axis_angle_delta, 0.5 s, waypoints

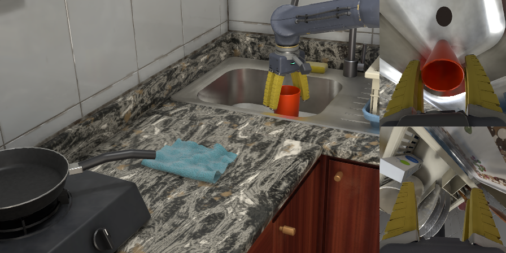R 639 0 1133, 0 0 -100, -3 -100 0, 110. L 750 429 908, 0 0 -100, 37 -93 0, 92. Camera -750 882 1575, 90 -10 -43, -14 -99 -6

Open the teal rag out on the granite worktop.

left position: 0.0 0.0 1.2; gripper: 10.1
